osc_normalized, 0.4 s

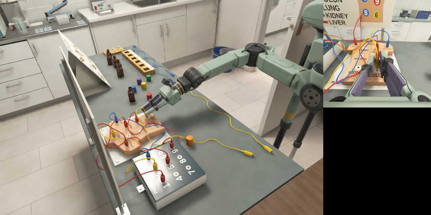R 780 -364 76, 94 -1 -34, 0 -100 3, 13. Base. Camera 1032 283 611, -35 -71 -60, -87 49 -7

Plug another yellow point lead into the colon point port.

[-0.024, 0.002, -0.007, 0.000, 0.000, 0.000, 0.81, 0.000, 0.000, 0.000]
